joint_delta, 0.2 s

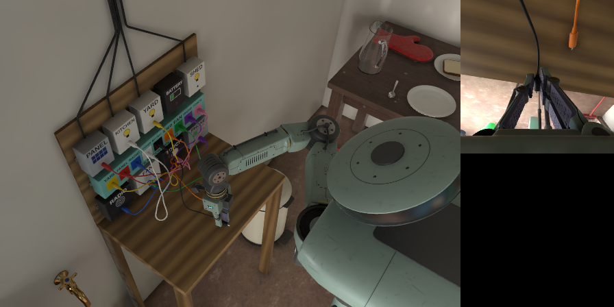R joints 67 97 -78 134 108 -95 -121, 544 6 59, -8 -1 -100, 17 -99 -1, 11. Torso joints 603. Base. Camera 81 568 1250, 39 -51 -77, -80 -60 0

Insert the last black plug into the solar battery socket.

R476540543416554466496489 B500500500
